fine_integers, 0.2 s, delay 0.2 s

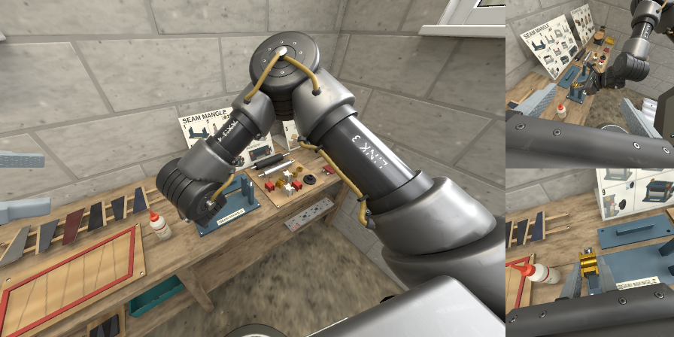R 513 46 952, 68 18 -71, 26 -97 0, 25. L 375 212 1217, 42 -75 -51, -88 -47 -3, 110. Base. Head -17 40. Camera 132 -24 1378, 73 -22 -65, -29 -96 0
51289,4591,95153,-27902,-3665,-11537,2538,37518,21244,121699,20216,-12441,11796,11000,0,0,0,-2968,7020

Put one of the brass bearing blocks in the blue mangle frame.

51360,4552,89200,-27907,-3662,-11567,0,37496,21237,121703,20215,-12444,11797,11000,-1,-4,-1,-2988,7046
